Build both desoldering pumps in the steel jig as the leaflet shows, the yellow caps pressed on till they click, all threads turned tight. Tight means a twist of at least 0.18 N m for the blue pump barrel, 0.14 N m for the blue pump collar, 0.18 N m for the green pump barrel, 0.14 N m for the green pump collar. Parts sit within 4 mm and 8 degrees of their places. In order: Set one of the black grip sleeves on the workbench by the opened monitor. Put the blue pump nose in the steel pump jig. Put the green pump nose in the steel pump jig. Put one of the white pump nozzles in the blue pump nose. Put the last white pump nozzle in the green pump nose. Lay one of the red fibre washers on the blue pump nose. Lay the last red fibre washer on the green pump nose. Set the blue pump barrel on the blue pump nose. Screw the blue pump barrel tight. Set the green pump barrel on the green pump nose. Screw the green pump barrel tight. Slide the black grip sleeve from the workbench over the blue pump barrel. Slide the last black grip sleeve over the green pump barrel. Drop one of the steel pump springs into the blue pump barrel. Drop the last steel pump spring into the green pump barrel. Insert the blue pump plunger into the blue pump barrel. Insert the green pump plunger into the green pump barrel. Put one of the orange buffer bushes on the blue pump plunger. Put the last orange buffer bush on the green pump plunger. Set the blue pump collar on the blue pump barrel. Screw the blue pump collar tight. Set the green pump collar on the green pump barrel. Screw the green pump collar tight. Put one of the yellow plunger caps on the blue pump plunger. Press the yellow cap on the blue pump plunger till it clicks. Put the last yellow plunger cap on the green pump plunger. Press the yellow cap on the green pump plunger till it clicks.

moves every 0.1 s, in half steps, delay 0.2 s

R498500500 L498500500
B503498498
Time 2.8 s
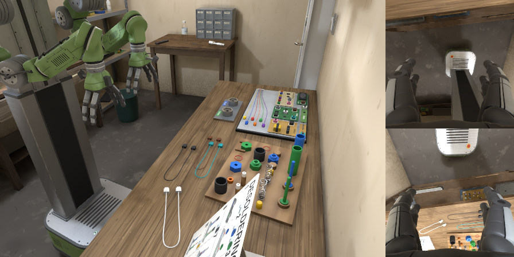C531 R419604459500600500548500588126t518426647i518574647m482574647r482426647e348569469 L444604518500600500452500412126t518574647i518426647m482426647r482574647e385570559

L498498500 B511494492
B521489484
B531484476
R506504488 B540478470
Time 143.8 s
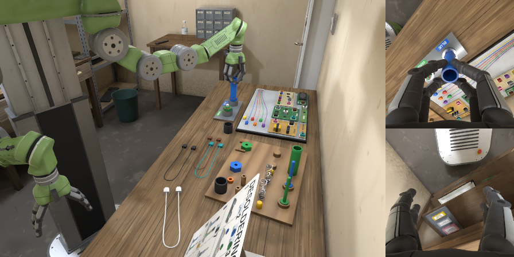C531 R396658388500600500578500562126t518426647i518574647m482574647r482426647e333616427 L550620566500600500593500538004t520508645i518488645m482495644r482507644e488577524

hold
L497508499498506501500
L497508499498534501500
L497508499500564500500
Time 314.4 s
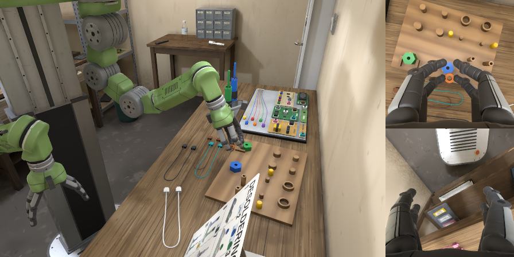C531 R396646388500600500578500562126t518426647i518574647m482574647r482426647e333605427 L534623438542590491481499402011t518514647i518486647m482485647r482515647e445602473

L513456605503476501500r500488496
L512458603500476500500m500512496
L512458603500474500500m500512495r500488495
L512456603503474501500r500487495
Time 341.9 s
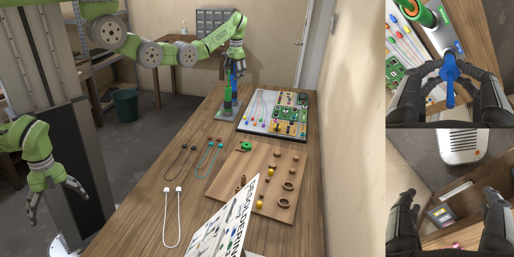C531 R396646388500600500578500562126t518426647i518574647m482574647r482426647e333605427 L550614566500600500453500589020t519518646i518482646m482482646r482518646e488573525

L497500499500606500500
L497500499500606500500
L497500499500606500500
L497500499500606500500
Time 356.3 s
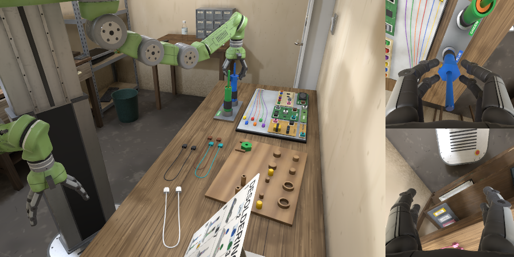C531 R396646388500600500578500562126t518426647i518574647m482574647r482426647e333605427 L550614566500600500403500475041t518529647i518472647m482471647r482529647e489576525

L497498499500420500500
L497498499500454500500
L496498497500484500500
hold
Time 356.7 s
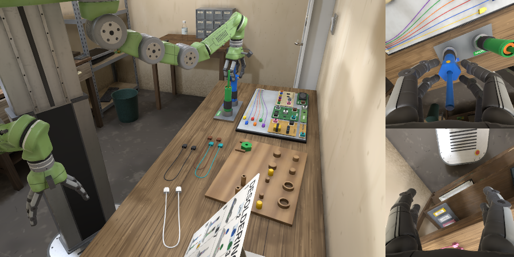C531 R396646388500600500578500562126t518426647i518574647m482574647r482426647e333605427 L550615566500600500441500419041t518529647i518472647m482471647r482529647e489576525

hold
Lt500497500i500503500m500503500r500497500
Lt500491500i500508500m500508500r500491500
Lt500494500i500505500m500506500r500494500
Lt500495498i500508498m500508498r500492498
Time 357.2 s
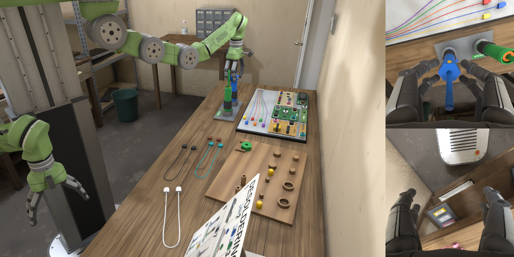C531 R396646388500600500578500562126t518426647i518574647m482574647r482426647e333605427 L550615566500600500442500419038t518527647i518473647m482472647r482527647e489576525

Lt500498500i500502500m500502500r500498500
Lt500496500i500504500m500504500r500496500
Lt500497501i500499501m500503501r500497501
Lt500499500i500502500m500502500r500498500
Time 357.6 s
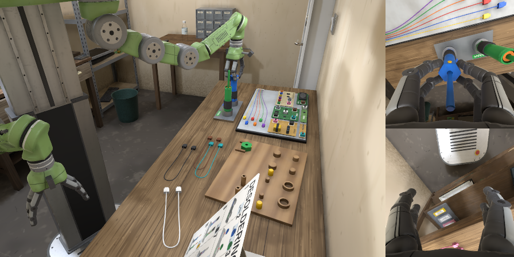C531 R396646388500600500578500562126t518426647i518574647m482574647r482426647e333605427 L550615566500600500441500419025t518520646i518479646m482479646r482520646e489576525

L497498499t500494497i500512496m500510496r500490496
Lt500490495i500518493m500516493r500485493
L497498499500504500500t500490496m500515494r500486494
L497498499500532500500i500515495m500513495
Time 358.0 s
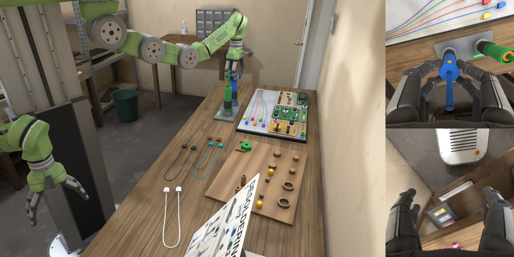C531 R396646388500600500578500562126t518426647i518574647m482574647r482426647e333605427 L550615566500600500441500419022t518519646i518481646m482482646r482518646e489576525

L497498499500564500500
L496498497500590500500
L496498497500606500500t500490497i500516494m500514495r500486495
L497498499500612500500t500489496i500518493m500516494r500483494
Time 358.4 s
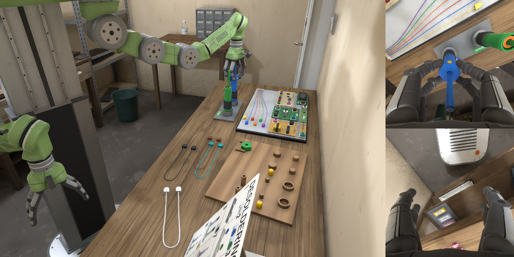C531 R396646388500600500578500562126t518426647i518574647m482574647r482426647e333605427 L550615566500600500413500450021t518518646i518481646m482482645r482518646e489576525

L497498499500612500500t500487495i500521492m500518493r500481492
L497498499500614500500t500486495i500522491m500519492r500480492
L497498499500614500500
L497498499500614500500
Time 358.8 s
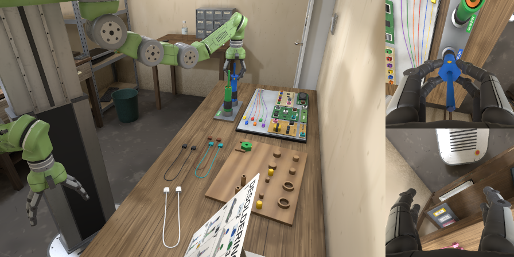C531 R396646388500600500578500562126t518426647i518574647m482574647r482426647e333605427 L550615566500600500409500541021t519518646i518481646m482483645r482517646e489575525

L496498497500614500500
L496500497500612500500
L497498499500612500500
L497498499500614500500
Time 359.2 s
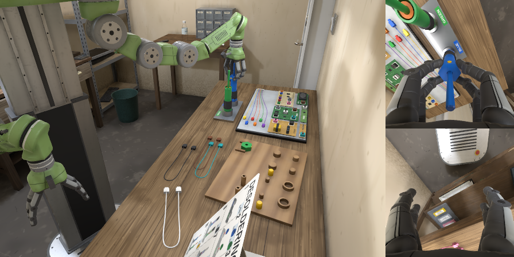C531 R396646388500600500578500562126t518426647i518574647m482574647r482426647e333605427 L550615566500600500460500592020t519518646i518481646m482483645r482517646e488573525

L497500499500614500500
L497498499500612500500
L497498499500612500500
L497498499500614500500
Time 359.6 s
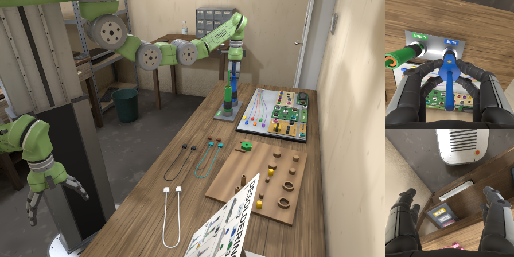C531 R396646388500600500578500562126t518426647i518574647m482574647r482426647e333605427 L550615566500600500542500591021t519518646i518481646m482483645r482517646e488571524

L497498499500614500500
L497498499500614500500
L497498499500614500500e498490497
L496500497500612500500
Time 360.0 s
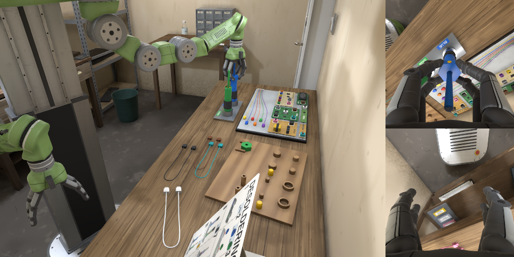C531 R396646388500600500578500562126t518426647i518574647m482574647r482426647e333605427 L550615566500600500596500529021t519518646i518481646m482483645r482517646e487568524

L497498499500612500500
L497498499500614500500
L497498499500612500500
L497498499500598500500
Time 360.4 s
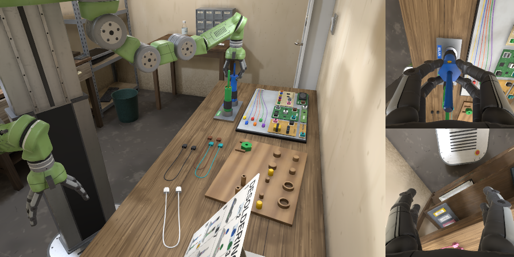C531 R396646388500600500578500562126t518426647i518574647m482574647r482426647e333605427 L550615566500600500585500447020t519518646i518481646m482483645r482517646e487565523

L497498499500580500500
L497498499500548500500
Lt499489496i501518493m501515495r501484494
Lt499491496i501515494m501512496r501487495
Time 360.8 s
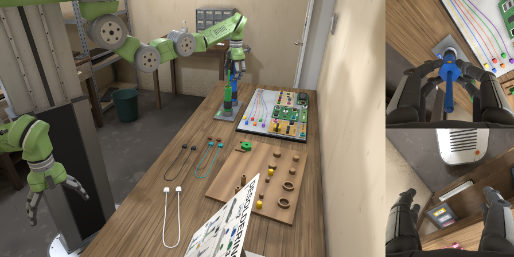C531 R396646388500600500578500562126t518426647i518574647m482574647r482426647e333605427 L550615566500600500542500409020t519518646i518481646m482483645r482517646e486562523

Li501515494m501512496r501487495
Lt500493498i501512496m501509497r501490497
Lt500497499i500504499m500503499r500496499
Lt501500500i500499500m500499500r500501500
Lt500501500i500499500m500499500
Lt500502500i500499500m500499500r500502500
Lt500502500i500498500m500498500r500502500
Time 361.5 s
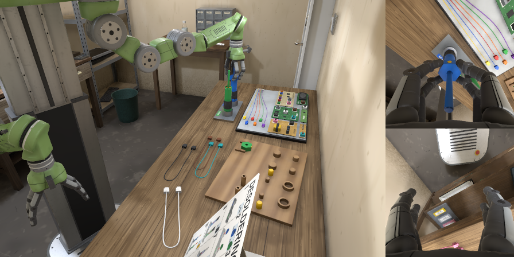C531 R396646388500600500578500562126t518426647i518574647m482574647r482426647e333605427 L550615566500600500542500409025t519520646i518479646m482480646r482520646e486562523

Lt500506500i500494500m500494500r500506500
Lt500512500i500488500m500488500r500513500
L497498499t500513500i500488500m500487500r500513500
hold
Lr500505500
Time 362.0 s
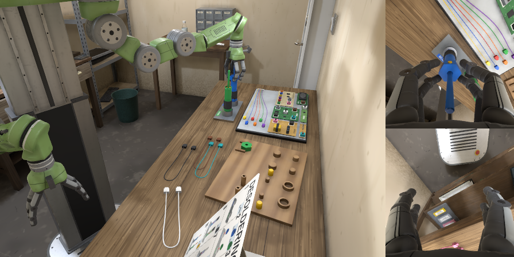C531 R396646388500600500578500562126t518426647i518574647m482574647r482426647e333605427 L550615566500600500542500409046t519531646i518469646m482470646r482530646e486562523

hold
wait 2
L497496499500468500500t499496501i500505501m500504501r500496501
L497496499500432500500
L497496499500408500500t500495500i500505500m500504500r500495500
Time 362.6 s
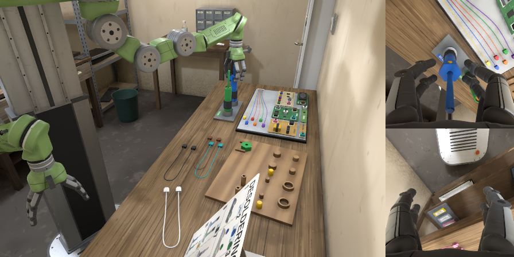C531 R396646388500600500578500562126t518426647i518574647m482574647r482426647e333605427 L550615566500600500544500410054t519535646i518465646m482466646r482535646e486562523

L497496499500394500500i500503499m500503499
L497498499502388499500t500492498i500511497m500511497r500489497
L497498499502388499500t500498500i500504500m500503500r500497500
L499498498500388500500t500493499i500511498m500510499r500489498
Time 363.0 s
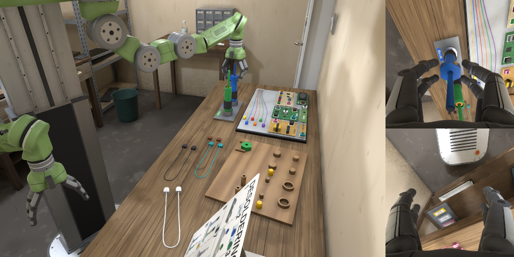C531 R396646388500600500578500562126t518426647i518574647m482574647r482426647e333605427 L550615566500600500592500461042t519530646i518471646m482471646r482530646e487566524

L497498499500386500500t500503501i500495501m500496502r500504501
L497498499500386500500
L497500499500388500500m500494501
L499498498500388500500
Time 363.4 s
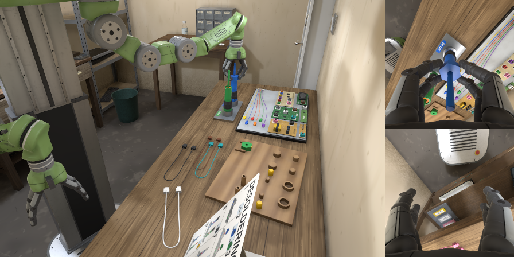C531 R396646388500600500578500562126t518426647i518574647m482574647r482426647e333605427 L550615566500600500590500543033t518526646i518477646m482476646r482524646e487570524

L497498499500386500500
L497498499500386500500
L497498499500388500500
L497496499500388500500
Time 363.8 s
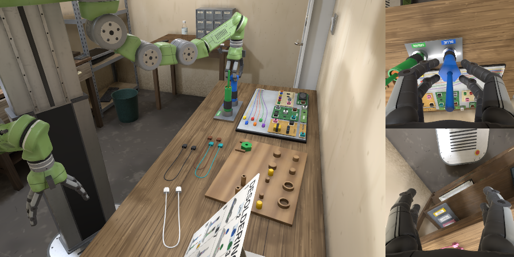C531 R396646388500600500578500562126t518426647i518574647m482574647r482426647e333605427 L550615566500600500528500596041t518529647i518472646m482471647r482528646e488572524

L496498497500386500500
L497498499500386500500
L497498499500388500500
L497498499499388498500
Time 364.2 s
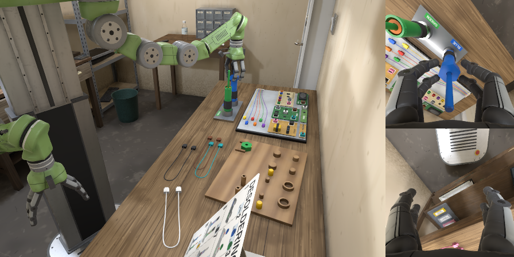C531 R396646388500600500578500562126t518426647i518574647m482574647r482426647e333605427 L550615566499600500447500585041t518529647i518472646m482471647r482528646e489574525

L497498499502386499500
L497498499500386500500
L499498498500388500500
L497498499500388500500
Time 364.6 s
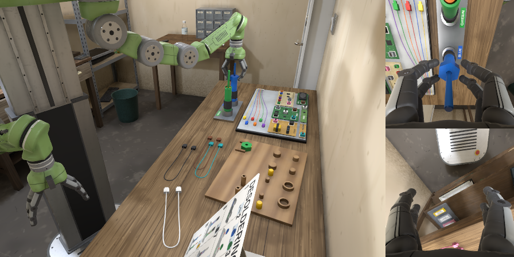C531 R396646388500600500578500562126t518426647i518574647m482574647r482426647e333605427 L550615566500600500401499516041t518529647i518472646m482471647r482528646e489575525

L496498497500390500500
L497496499500400500500
L497498499500418500500
L497498499502452499500
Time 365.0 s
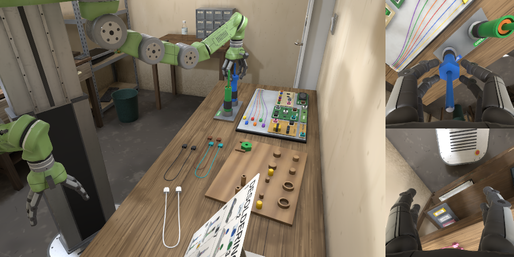C531 R396646388500600500578500562126t518426647i518574647m482574647r482426647e333605427 L550615566499600500421499439041t518529647i518472646m482471647r482528646e489576525

hold
hold
L497496499499500498500
hold
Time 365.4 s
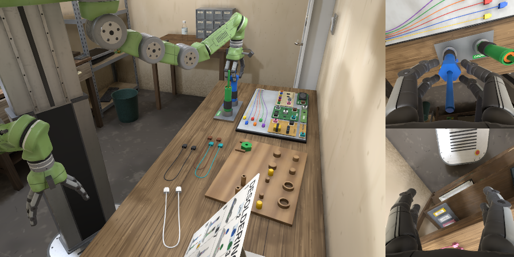C531 R396646388500600500578500562126t518426647i518574647m482574647r482426647e333605427 L550615566500600500442500418041t518529647i518472646m482471647r482528646e489576525

hold
Lt500497500i500502500m500503500r500498500
Lt500492500i500508500m500508500r500492500
Lt500489500i500511500m500512500r500489500
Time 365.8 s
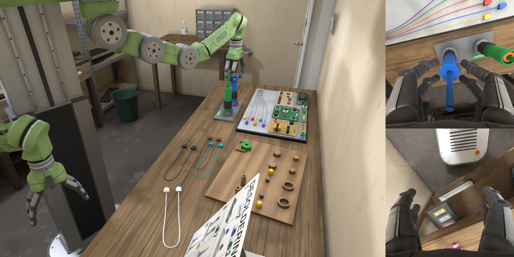C531 R396646388500600500578500562126t518426647i518574647m482574647r482426647e333605427 L550615566500600500442500418040t518528647i518472646m482472647r482528646e489576525

Lt500497499i500504499m500505499r500496499
Lt500492497i500511497m500512496r500489497
Lt500488495i500518493m500517493r500483494
L496498497500506500500t500489497i500516495m500514495r500485495
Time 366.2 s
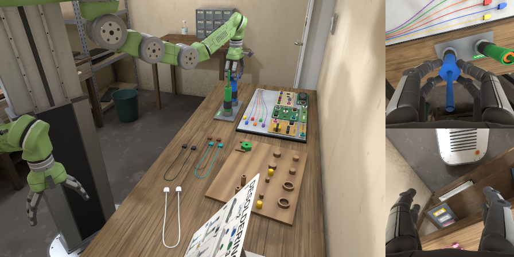C531 R396646388500600500578500562126t518426647i518574647m482574647r482426647e333605427 L550615566500600500442500418023t519519645i518480646m482482645r482519645e489576525

L496498497500530500500
L497498499500560500500
L497500499500584500500
L497500499500598500500i500516494m500514495r500485495
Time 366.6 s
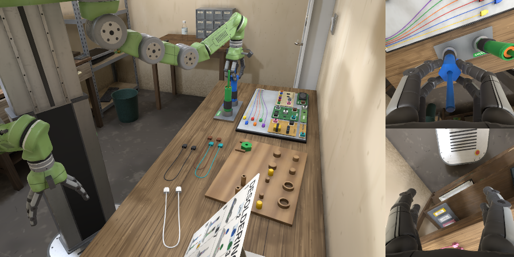C531 R396646388500600500578500562126t518426647i518574647m482574647r482426647e333605427 L550615566500600500420500440021t519518646i518481646m482483645r482518645e489576525

L497500499500604500500t500489496i500518493m500516494r500483494
L496500497500606500500t500487495i500520492m500518493r500481493
L496500497500606500500i500521492m500519493r500480492
L497500499500606500500
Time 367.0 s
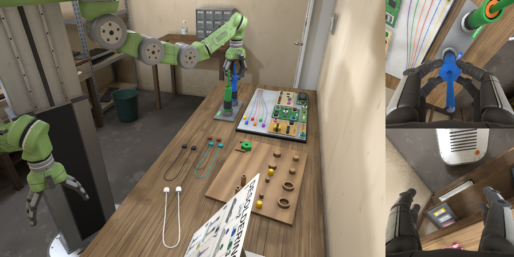C531 R396646388500600500578500562126t518426647i518574647m482574647r482426647e333605427 L550615566500600500400500503021t519518646i518481646m482483645r482518645e489575525

L497500499502604499500
L497500499502604499500
L496500497500606500500
L497500499500606500500
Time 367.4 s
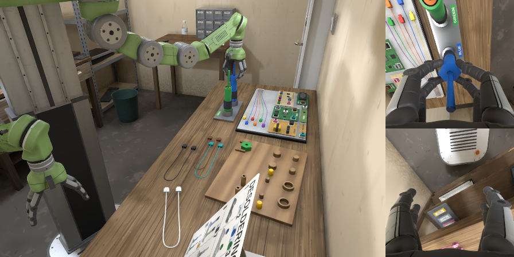C531 R396646388500600500578500562126t518426647i518574647m482574647r482426647e333605427 L550615566500600500431500572021t519518646i518481645m482483645r482518645e488574525

L497500499500606500500
L497500499500604500500
L497500499500604500500
L497500499500606500500
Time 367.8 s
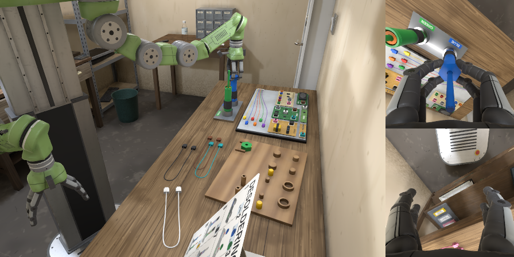C531 R396646388500600500578500562126t518426647i518574647m482574647r482426647e333605427 L550615566500600500502500600021t519518646i518481646m482483645r482518645e488573524

L497500499500606500500
L497500499500606500500
L497500499500604500500e498494497
L497500499502602499500
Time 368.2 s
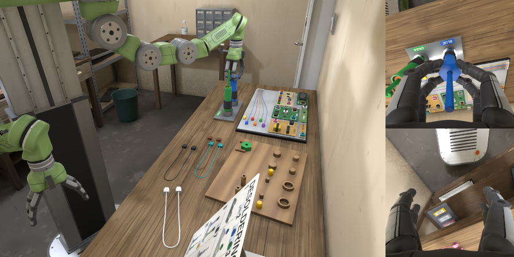C531 R396646388500600500578500562126t518426647i518574647m482574647r482426647e333605427 L550615566500600500573500569021t519518646i518481646m482484645r482518645e487570524

L497500499500592500500
L497500499500578500500
L497500499500564500500
L497502499500552500500
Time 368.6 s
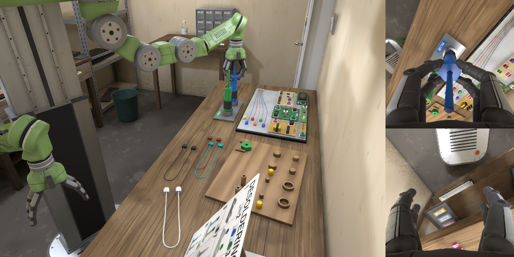C531 R396646388500600500578500562126t518426647i518574647m482574647r482426647e333605427 L550615566500600500600500508021t519518646i518481646m482484645r482518645e487568524

L497502499500548500500
L497504499500548500500
L497504499500546500500
L497506499500544500500
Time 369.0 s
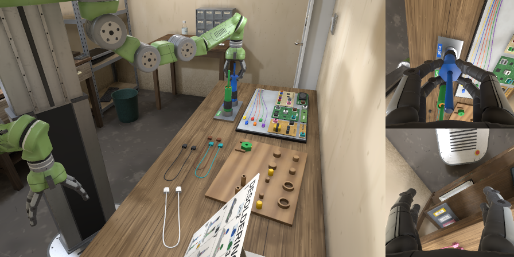C531 R396646388500600500578500562126t518426647i518574647m482574647r482426647e333605427 L550615566500600500596500470020t519517645i518481646m482484645r482519645e487567524

L497506499500528500500t499487495i501522491m501517493r501479492
hold
Li501523490m501514494r501478491
hold
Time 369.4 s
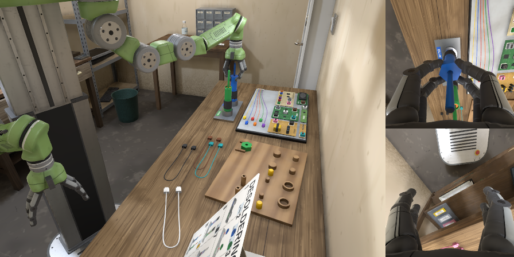C531 R396646388500600500578500562126t518426647i518574647m482574647r482426647e333605427 L550615566501600500588500452021t520517645i518480646m482486645r482519646e486566523

Lt499491497i501518494m501510496r501483494
Lt499497499i500506499m500504499r500494499
Lt500501500i500500501m500499500r500501500
Lt500501500i500499500m500499500r500501500
Lt500502500i500499500m500498500r500501500
Lt499503500i500498499m500497500r500502500
Lt499506500i500495500m500491501r500505500
L498500501500500500500t498514501i500488500m500482501r500513500
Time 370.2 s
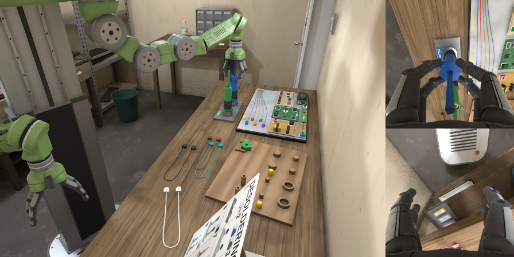C531 R396646388500600500578500562126t518426647i518574647m482574647r482426647e333605427 L550616566500600500587500451027t521520645i518477646m482484645r482522646e486566523

Lt498517501i500486500m500479501r500515500
Lt499512501i500490500m500486501r500511500
Lr500505500
Lt500501500
